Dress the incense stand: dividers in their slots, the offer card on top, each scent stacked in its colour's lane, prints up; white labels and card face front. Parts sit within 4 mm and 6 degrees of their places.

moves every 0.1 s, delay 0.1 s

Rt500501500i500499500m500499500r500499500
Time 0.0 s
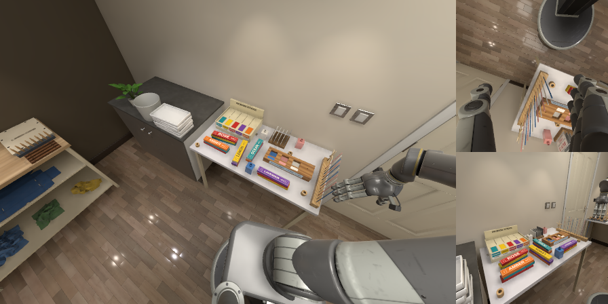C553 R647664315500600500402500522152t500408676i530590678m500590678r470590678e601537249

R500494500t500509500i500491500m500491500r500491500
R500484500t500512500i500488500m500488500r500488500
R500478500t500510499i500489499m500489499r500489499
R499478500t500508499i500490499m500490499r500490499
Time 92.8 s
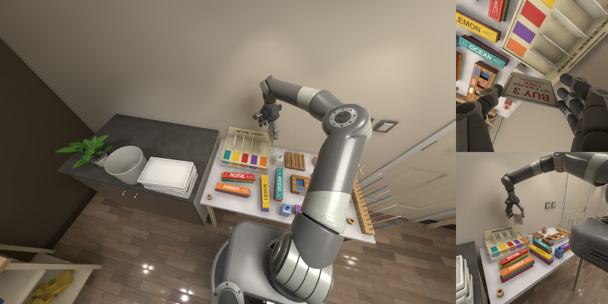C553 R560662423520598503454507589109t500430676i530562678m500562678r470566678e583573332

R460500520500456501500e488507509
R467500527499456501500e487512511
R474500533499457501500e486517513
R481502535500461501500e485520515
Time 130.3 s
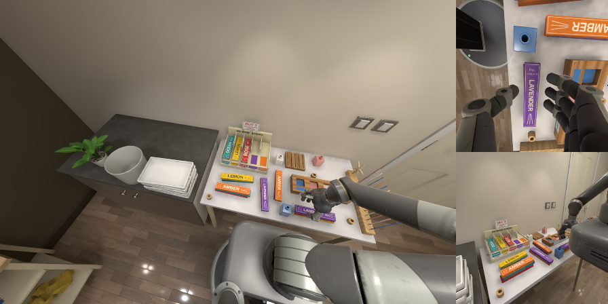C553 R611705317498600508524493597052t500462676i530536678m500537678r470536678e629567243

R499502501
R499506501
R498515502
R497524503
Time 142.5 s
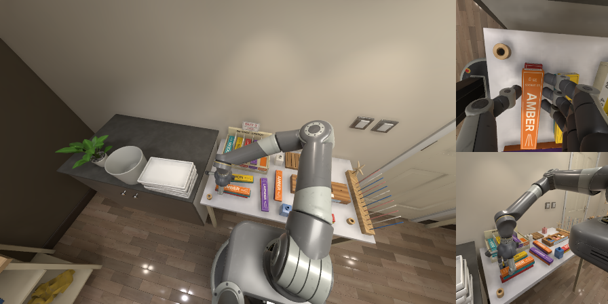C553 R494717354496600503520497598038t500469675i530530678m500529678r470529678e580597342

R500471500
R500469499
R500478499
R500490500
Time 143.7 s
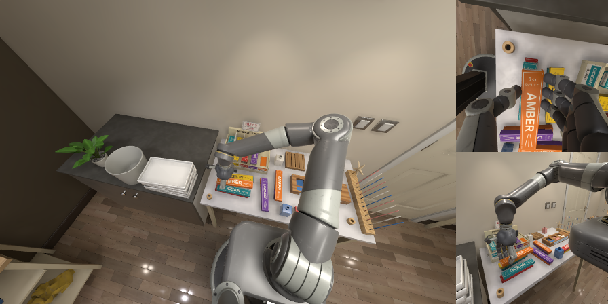C553 R497702356496600503511497599037t500468675i530529678m500529678r470529678e584587338

R536475521500474500500e520470475
R539478523500473500500
R540484524500472500500
R541488525500472500500
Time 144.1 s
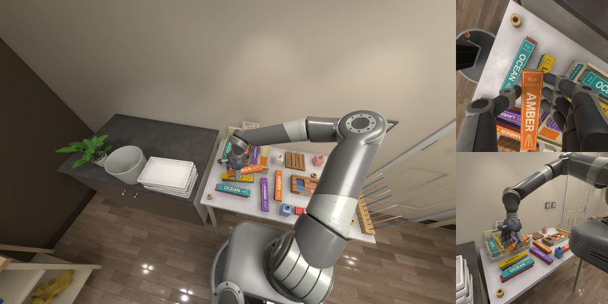C553 R513692366494600502472497596037t500468675i530529678m500529678r470529678e594576328

R543494525500472500500e521503486
R544498526500472500500e520507489
R545500527500471500500e516507491
R546500527500472500500e512507493
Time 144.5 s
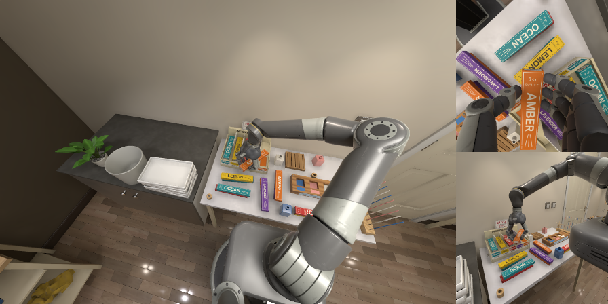C553 R535690379493600498430496571037t500468675i530529678m500529678r470529678e605577320

R546500527500472500500e510507495
R546501528500471499500e508508498
R545502528500471499500
R536502523500477500500
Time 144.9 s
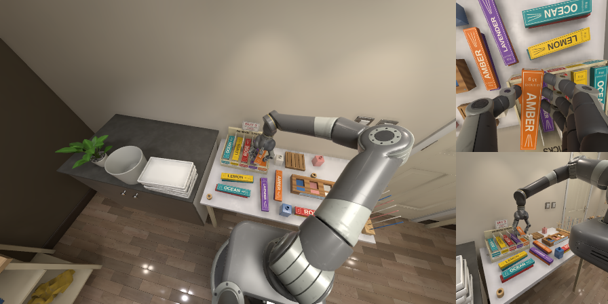C553 R553690389494600495408496540037t500468675i530529678m500529678r470529678e608581319

R523503515501485500500
R511502508501492499500
R503501503
R500500501
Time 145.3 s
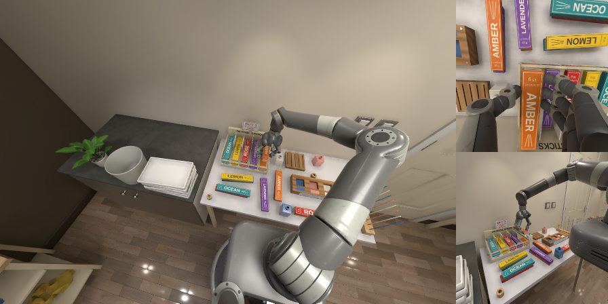C553 R562691395495600494402496521037t500468675i530529678m500529678r470529678e609583319

hold
hold
hold
hold
R500501500
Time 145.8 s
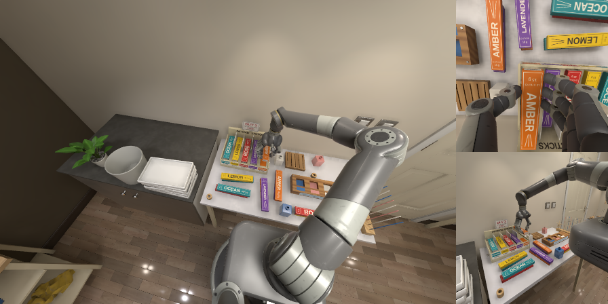C553 R562691395495600495402496521037t500468675i530529678m500529678r470529678e609583320

R501505501
R502514504499500500500i500496498m500497499r500496499
R502522506
R502526506499500501500e500521509
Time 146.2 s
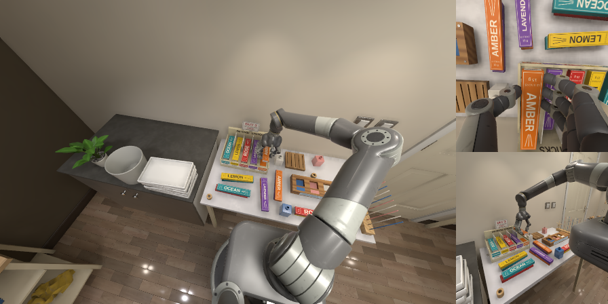C553 R562697397495600493402497521038t500468675i530529677m500529678r470529678e608587322

R502526505e501522508
R502522503
R500516502
R499510501
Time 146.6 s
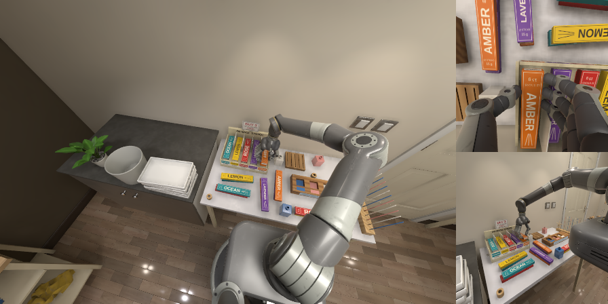C553 R563706398494600493402496521038t500468675i530529677m500529678r470529678e608593324

R499507500500500500500t500505499i500497500r500497500
R499503500t500502500i500499500m500499500r500499500
R499501500t500499500i500501500m500501500r500501500
Rt500498500i500502500m500502500r500502500
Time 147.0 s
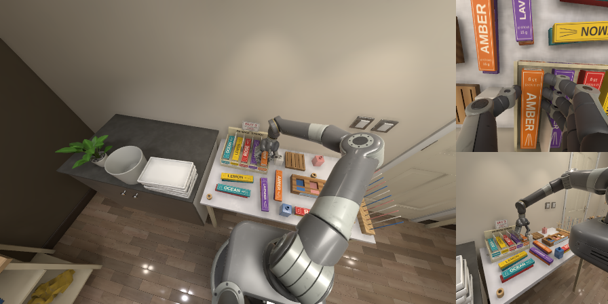C553 R563708399494600493402496521039t500468676i530530677m500530678r470530678e608595326

hold
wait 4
Rt500498500
hold
hold
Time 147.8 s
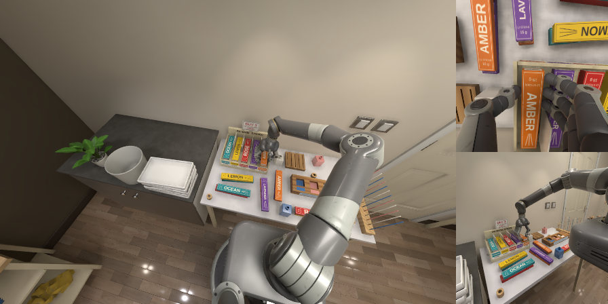C553 R562708399494600493402496521041t500467675i530532678m500531678r470531678e608595326

Rt500496501i500502500m500502500r500502500
Ri500501500
Rt500495501
R501501500
hold
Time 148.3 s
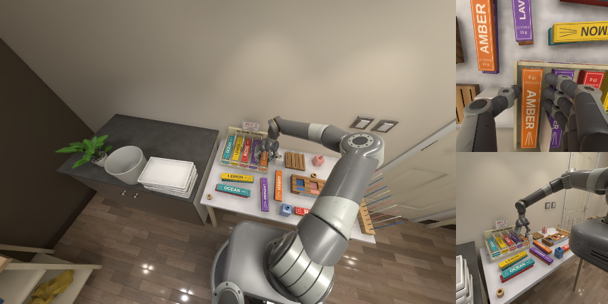C553 R562708399494600493402496521045t500465675i530533678m500533678r470533679e608595326

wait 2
R500499500
R500495499500501500500
R497490497500502500500t500497500i500502500m500503500r500503500
R486486491500508500500t500499500i500503500
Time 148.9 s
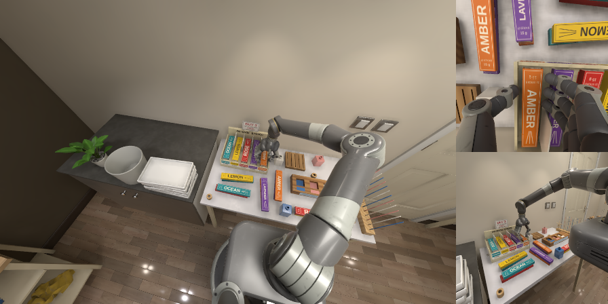C553 R562707398494600493403496522048t500462676i530533678m500533678r470533679e608594325

R476486485500515500500i500503500e502489494
R467492479501521500500e502491495
R462499474501526500500e500492497
R459503472500528500500i500501500e496494501
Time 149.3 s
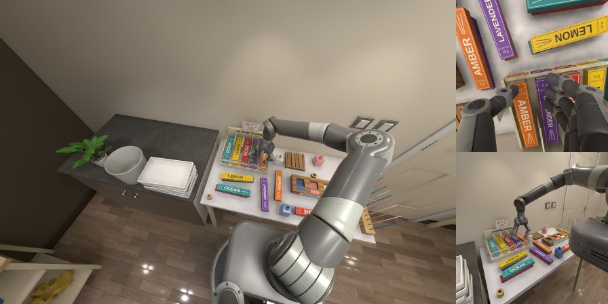C553 R548703389493600496414496551052t500461676i530536678m500536678r470536679e608589323

R459504472500527500500e494495503
R459504472500527500500e492496505
R460504472500528500500e489497508
R459504473500527500500e486498510
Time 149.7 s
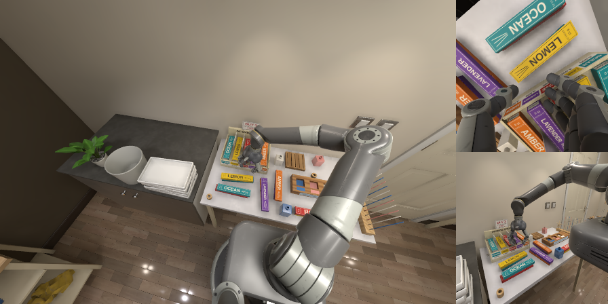C553 R532704378493600499438496579052t500461676i530536678m500536678r470536679e605587325

R459504473500527500500e486503512
R459504472500528500500e485509514
R460504473500527500500e483509515
R459505472499527500500e478509517
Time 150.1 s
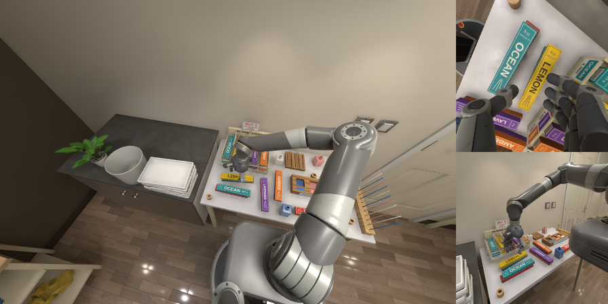C553 R512706365494600503481496598052t500461676i530536678m500536678r470536679e596589332

R457505472499528499500e472510520
R462507474500526499500
R473507482500519500500
R485506490500511501500
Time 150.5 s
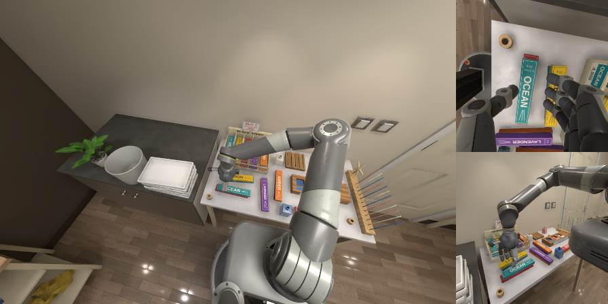C553 R496709354497600504518497598052t500461676i530536678m500536678r470536679e585593339

R494503496
R499501498500501500500
hold
hold
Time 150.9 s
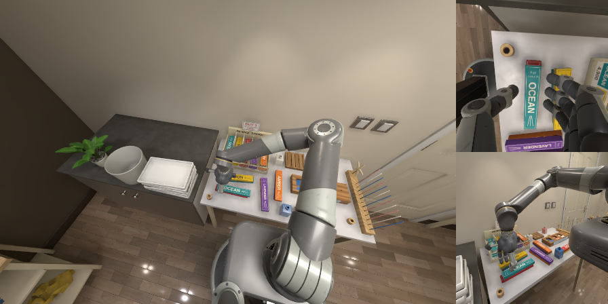C553 R494710353496600504522496598052t500461676i530536678m500536678r470536679e583594340

hold
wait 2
R500502501
R500506501
R501516502
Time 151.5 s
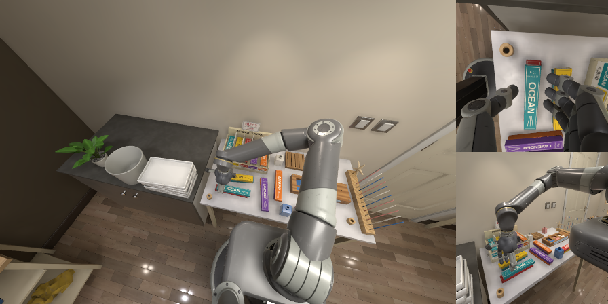C553 R495711353496600504522496598052t500461676i530536678m500536678r470536679e583594340

R501524503
R501525502
R500522500e499517504
R500516500
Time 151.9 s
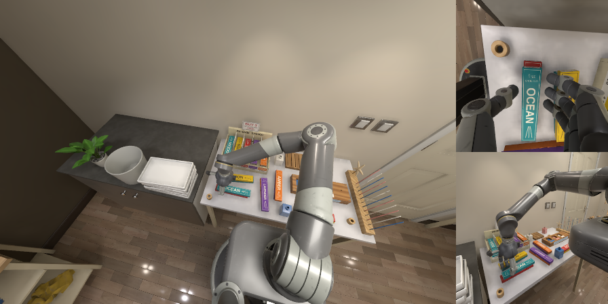C553 R495722354496600504522497598052t500461676i530536678m500536678r470536679e582602343

R501511500500500500500t500504500i500497500m500496500r500495499
R500506500t500505500i500496500m500495500r500494499
R500502500t500505500m500495500r500494500
R500500500t500505500i500496500m500495500r500495500
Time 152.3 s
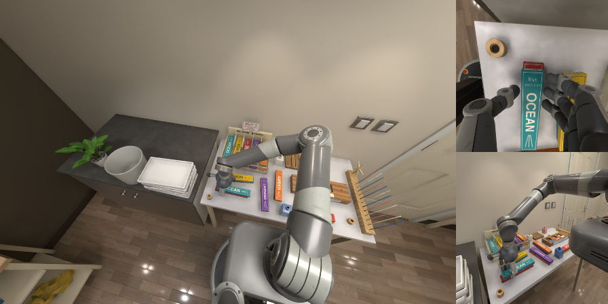C553 R495725354496600504522497598044t500465676i530533678m500532678r470531678e581604343

Rt500505500i500496500m500496500
Rt500501500i500496501r500499500
Rt500502500i500501501m500499500r500499500
Rt500505498i500500499m500498499r500497499
R500499500t500508498i500498499m500497499r500496499
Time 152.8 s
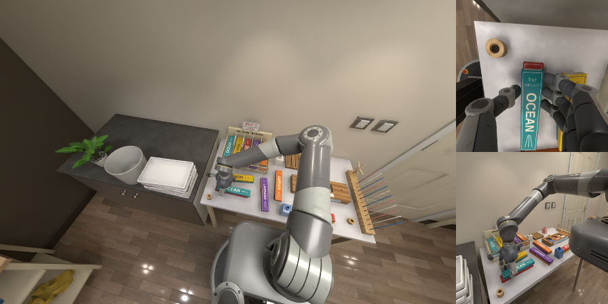C553 R495725354496600504522497598040t500467676i530530678m500530678r470530678e581604343

R500496500t500508498m500496499r500495499
R500488500t500508498m500495499
R501479500i500497499r500495499
R501471499
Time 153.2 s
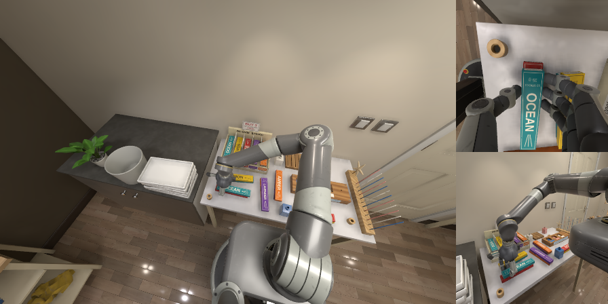C553 R495722354496600504522497598038t500468676i530530678m500529678r470529678e582602343

R500468500
R500478500e505487495
R500490500e503497498
hold
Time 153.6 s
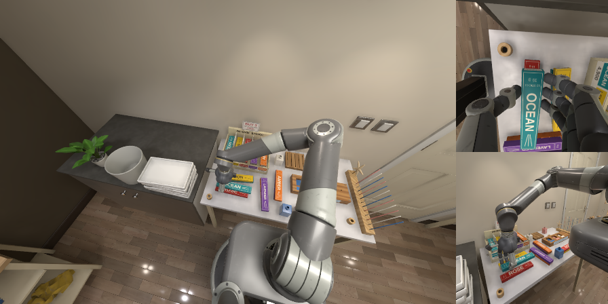C553 R495710354496600504522497598037t500468676i530530677m500529678r470529678e584594340

hold
R500500500
hold
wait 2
R500499501500499500500
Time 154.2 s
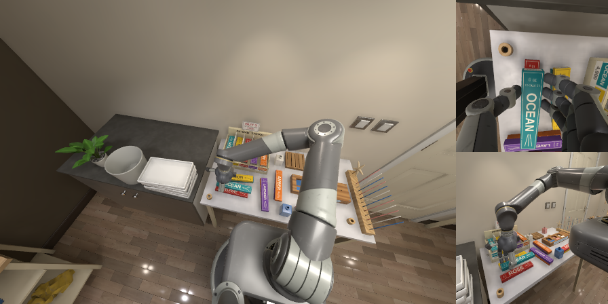C553 R495710354496600504522497598037t500468676i530530677m500529678r470529678e584594340

R500496503500497500500
R501486508500489500500
R502476514500481500500
R502471520500475500500e497470491
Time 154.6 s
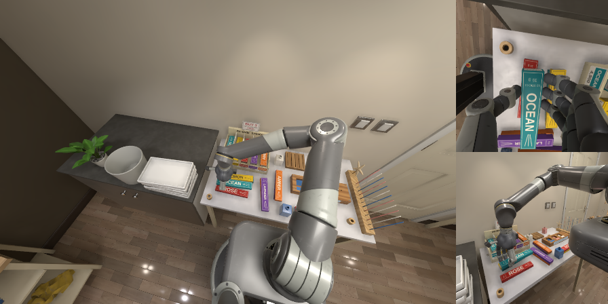C553 R495704358496600504505497600037t500468676i530530677m500529678r470529678e584589338

R502468525500470500500e495470491
R502471530500468500500e498481493
R503480535500468500500e498496499
R503487538500469500500
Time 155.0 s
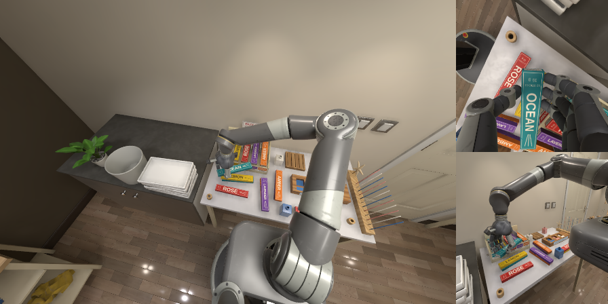C553 R496692371494600501459496591037t500468676i530530677m500529678r470529678e583581336

R503492541500469500500
R503496543501469500500
R503499544501469500500e488514510
R504501544500469500500e485517512
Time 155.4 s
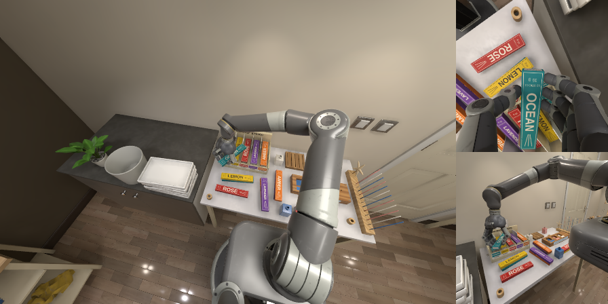C553 R498690389494600498422496563037t500468676i530530677m500529678r470529678e578585339

R504502545500469500500e483516511
R504501541501472500500e482514510
R503502531501479500500
R501502521501486500500
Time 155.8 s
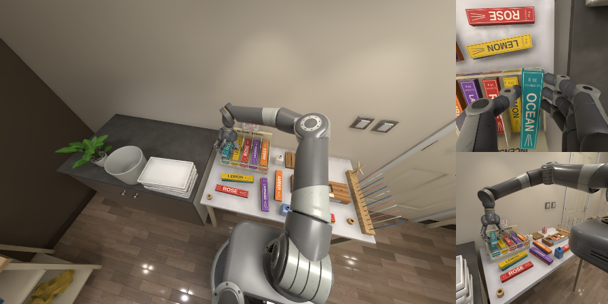C553 R499690405495600496405496530037t500468676i530530677m500529678r470529678e572590343

R500501510501493500500
R501501503
hold
hold
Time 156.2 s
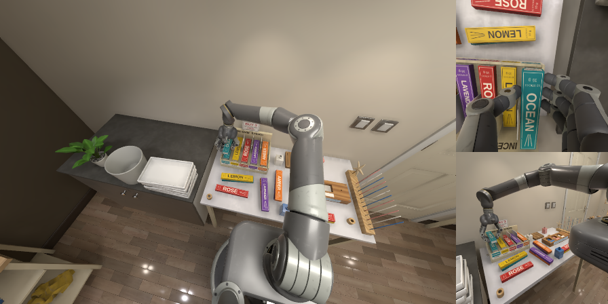C553 R499691410495600495402496520037t500468676i530530677m500529678r470529678e569593345

R500500499501500500500
hold
R500499500
hold
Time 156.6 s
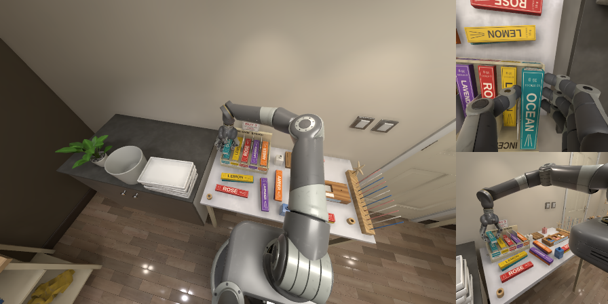C553 R499691409495600496402496520037t500468676i530530677m500529678r470529678e569593345

hold
hold
R500502500
R501506502
R501514505
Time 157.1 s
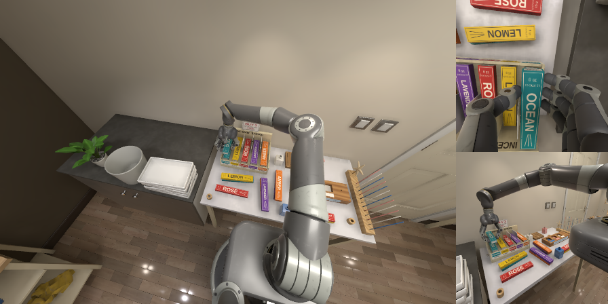C553 R499692410495600496402496520037t500468676i530530677m500529678r470529678e569593345

R502522507501500500500
R501525506
R500523503
R500516501e500511502
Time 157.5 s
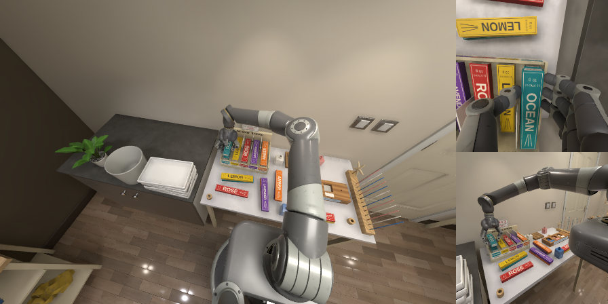C553 R500701412495600497402496520037t500468676i530530677m500529678r470529678e567599347

R501510500t500505499i500499500m500496499r500496499e502508501
R501504500t500502500m500499500r500499500e502504500
R500501500t500499500i500501500m500501500r500501500
Rt500498500i500502500m500502500r500502500
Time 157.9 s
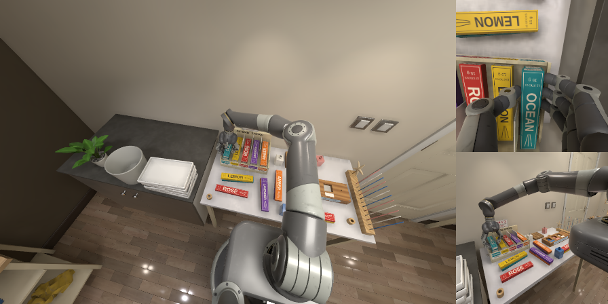C553 R500705412495600497402496520038t500468676i530530678m500529678r470529678e567602347

Rt500498500i500503500m500503500r500503500
Rm500502500r500502500
Ri500499500r500502500
Ri500499500m500501500
